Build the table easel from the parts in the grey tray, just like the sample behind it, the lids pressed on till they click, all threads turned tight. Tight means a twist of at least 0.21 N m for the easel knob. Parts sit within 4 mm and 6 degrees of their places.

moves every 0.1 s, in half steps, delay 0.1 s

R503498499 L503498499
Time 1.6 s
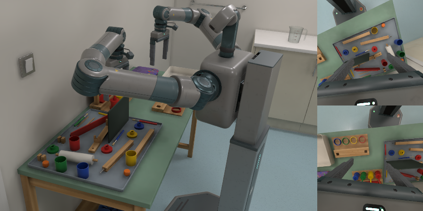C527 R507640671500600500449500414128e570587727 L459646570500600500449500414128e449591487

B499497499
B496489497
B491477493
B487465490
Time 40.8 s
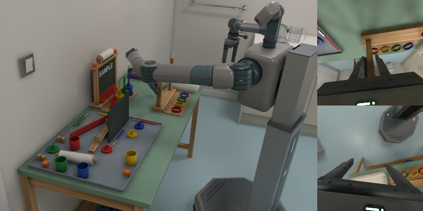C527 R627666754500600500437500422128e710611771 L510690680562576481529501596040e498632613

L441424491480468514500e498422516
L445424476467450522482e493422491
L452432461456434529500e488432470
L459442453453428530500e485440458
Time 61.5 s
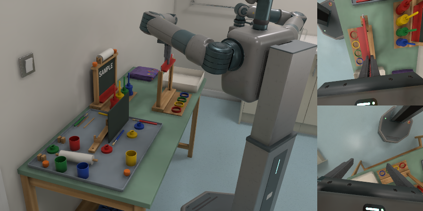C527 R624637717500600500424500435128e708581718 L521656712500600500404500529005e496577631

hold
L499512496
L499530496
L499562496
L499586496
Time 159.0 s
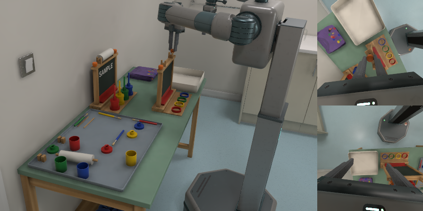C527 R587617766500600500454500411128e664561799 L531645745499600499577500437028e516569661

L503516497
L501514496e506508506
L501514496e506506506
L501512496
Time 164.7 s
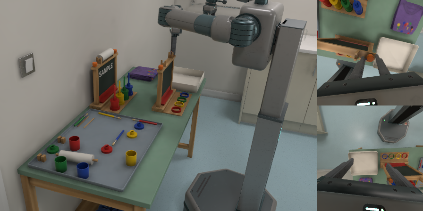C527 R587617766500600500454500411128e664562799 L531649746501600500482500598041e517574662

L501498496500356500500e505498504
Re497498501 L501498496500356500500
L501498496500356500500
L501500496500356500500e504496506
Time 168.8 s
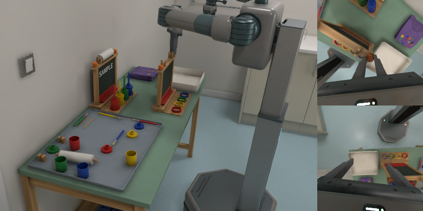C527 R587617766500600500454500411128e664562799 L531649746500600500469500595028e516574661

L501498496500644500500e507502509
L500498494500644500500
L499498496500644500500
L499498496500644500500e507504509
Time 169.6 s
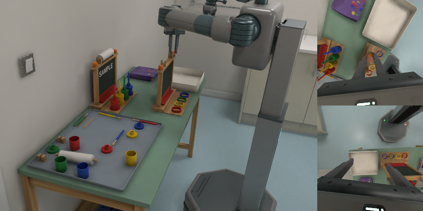C527 R587617766500600500454500411128e664562799 L531649746500600499598500520028e517574662

hold
hold
L501498496
L501498496500500500513
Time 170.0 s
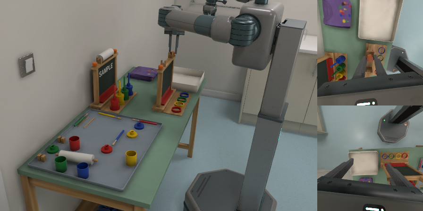C527 R587617766500600500454500411128e664562799 L531649746500600499600500497028e517575662

hold
hold
hold
L501498496499492502500
L501498496499454502500e507494505
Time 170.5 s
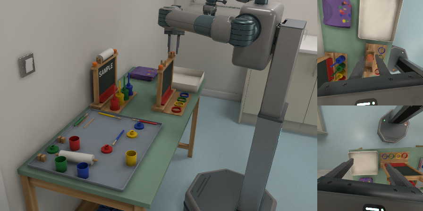C527 R587617766500600500454500411128e664562799 L531649746500600499600500497041e517575662

L501498496500408500500
L501496496502372501500
L501500496502360501500e502502501
L501498496500356500500
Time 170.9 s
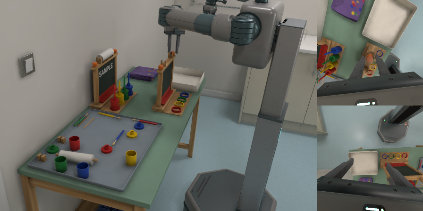C527 R587617766500600500454500411128e664561799 L531649745500600499593500538041e517574662

L501496498500356500500e505496504
L501496498500356500500
L503496499500356500500
L501498496500356500500e503500503
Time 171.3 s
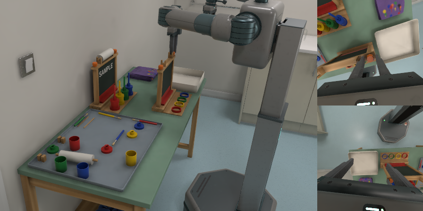C527 R587617766500600500454500411128e664561799 L531649746501600500534500594041e517574662

L501498496500356500500
L499498496500356500500
L501498496500356500500e504498506
L501498496500356500500
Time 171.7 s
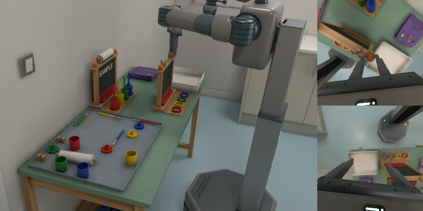C527 R587617766500600500454500411128e664562799 L531649746501600500452500588041e517574662

L501498496500356500500
L501496496500356500500e504494506
L501498496500356500500
L501498496500356500500
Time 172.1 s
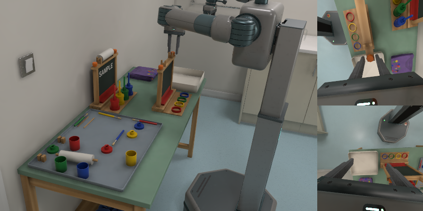C527 R587617766500600500454500411128e664562799 L531649746500600500402500522041e516573661

L501498498500356500500
L501498498500356500500e507498505
L501498496500356500500
L501498496500356500500
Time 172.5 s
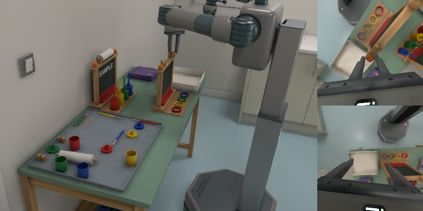C527 R587617766500600500454500411128e664563799 L531649746500600500419500442041e517573662

L501498496500356500500e504498506
L501498496500356500500
L499496496502356501500
L501498496502356501500e503498503
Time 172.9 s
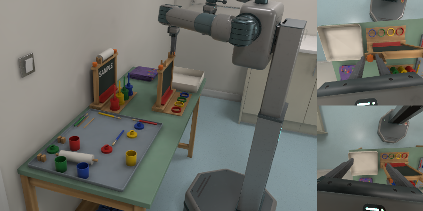C527 R587617766500600500454500411128e664562799 L531649746499600500490500401041e517571662

L501498496502362501500
L501498496500402500500
L501498496500448500460
hold
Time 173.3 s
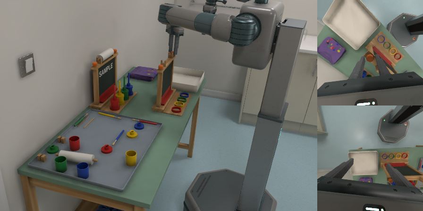C527 R587617766500600500454500411128e664562799 L531649746499600500563500422041e517571662

hold
hold
L501498496501508498500
L501498498501548498500e503502503
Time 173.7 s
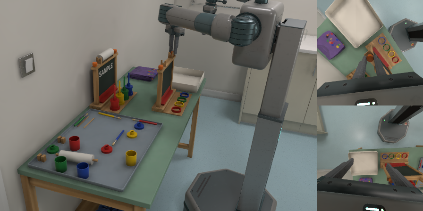C527 R587617766500600500454500411128e664562799 L531649746499600499568500427028e517571662

L501498498500592500500
L501498496500628500500
L503498497502640501500e501506504
L501498496500644500500
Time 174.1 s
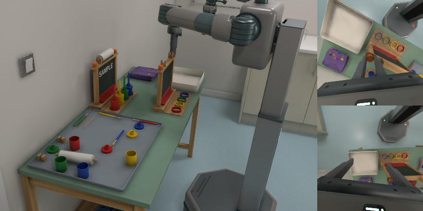C527 R587617766500600500454500411128e664562799 L531649746499600500523500403028e517571662

L501498496500644500500
L501498496500644500500e502506501
L501498496500644500500
L501498496500644500500
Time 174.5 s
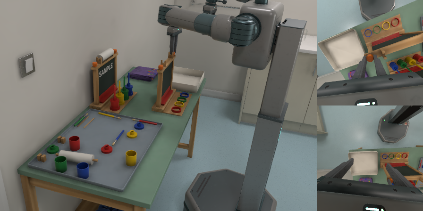C527 R587617766500600500454500411128e664562799 L531649746499600500443500418028e517572662

L501498496500644500500e504510506
L501498496500644500500
L501498496500644500500e505504508
Re500498500 L501498496500644500500
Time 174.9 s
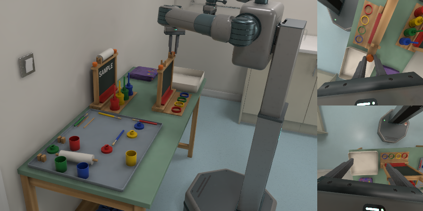C527 R587617766500600500454500411128e664562799 L531650746500600501401500489028e516573661

L501498496500644500500
L501498496500646500500
L501498496500646500500
L501498496500644500500e507508509
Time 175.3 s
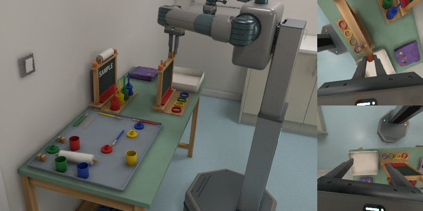C527 R587617766500600500454500411128e664562799 L531650746500600501426500567028e516573661

L501498496500644500500
L501498496500644500500e507500509
L501498496500644500500
L501498496500644500500
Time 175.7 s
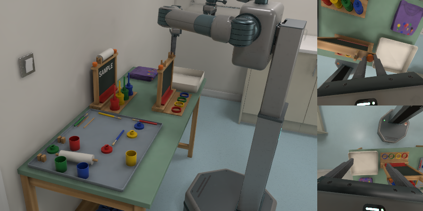C527 R587617766500600500454500411128e664562799 L531650746501600500501500600028e516574661

L501498496500644500500e508502507
L501498496500644500500
L501498496499644502500
L501498496499644502500
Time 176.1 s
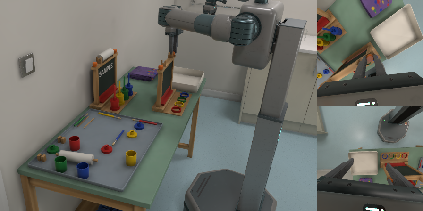C527 R587617766500600500454500411128e664561799 L531650746501600500575500566028e517574662

L501498496500638500500e506502506
L501498496500598500500
L501498496500552500500
L501498496
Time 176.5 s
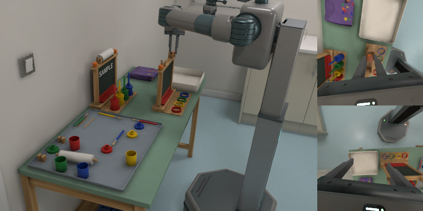C527 R587617766500600500454500411128e664561799 L531650746500600499600500500028e517574662

L501498496500504500500
hold
hold
L501498496500500500513
hold
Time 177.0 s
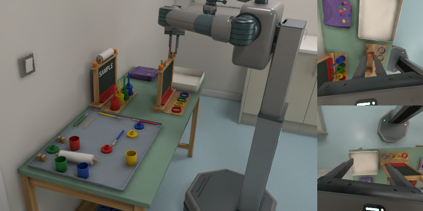C527 R587617766500600500454500411128e664561799 L531650746500600499600500496028e517574662

hold
hold
L501498498500492500500
L501498498500452500500
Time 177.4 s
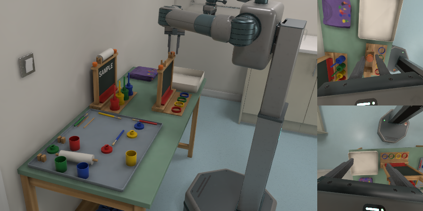C527 R587617766500600500454500411128e664561799 L531650746500600499600500497041e517574662

L501498496500408500500
L501498496500374500500e504500506
L501498496500360500500
L501496496500356500500
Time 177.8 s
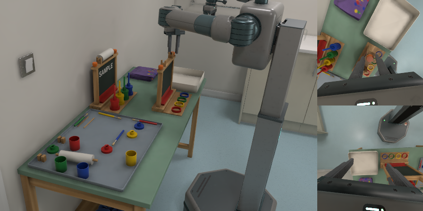C527 R587617766500600500454500411128e664562799 L531650746501600499588500547041e517575662

L501496496500356500500
L499496496499356502500e504496501
L501498496499356502500
L501498498500356500500
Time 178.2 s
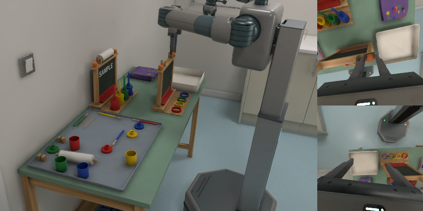C527 R587617766500600500454500411128e664562799 L531650745501600499524500597041e517575662

L503500497500356500500e505504504
Re496506501 L501498498500356500500
L501498496500356500500e502496501
L501500496500356500500
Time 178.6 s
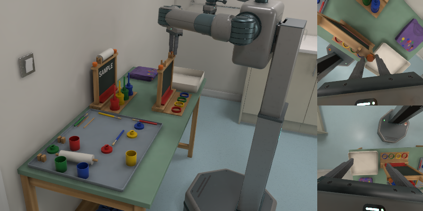C527 R587617766500600500454500411128e664561799 L531650746501600500443501582041e517574662

L499496496500356500500
L501496496500356500500e505496508
Re500496500 L501498496500356500500
L501498496500356500500
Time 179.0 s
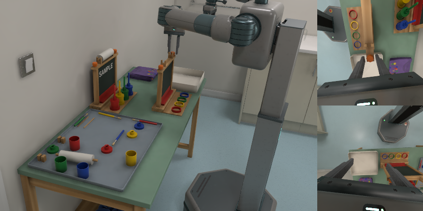C527 R587617766500600500454500411128e664562799 L531650746500600500401500512041e516573661

L501496498500356500500
L501498496500356500500
L501498496500356500500e506500506
L501498496500356500500
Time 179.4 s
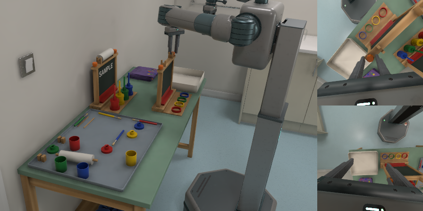C527 R587617766500600500454500411128e664562799 L531650746500600500425500434041e517572662

L501498496500356500500
L501498496500356500500e506498506
L501498496500356500500
L499498496500356500500
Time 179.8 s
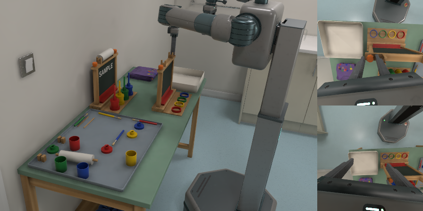C527 R587617766500600500454500411128e664562799 L531650746499600500500500400041e517572662

L501498496502362501500e502500505
L501498496502402501500
L501496498502448501460
hold
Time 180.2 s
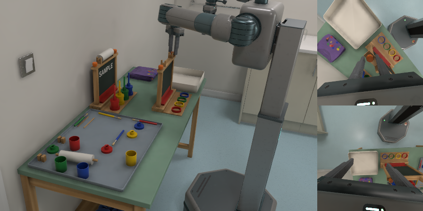C527 R587617766500600500454500411128e664562799 L531650746499600500566500425041e517571662

hold
L501498496500500500500
L501498496500508500500
L501498496500546500500
L501498496500592500500e503504503
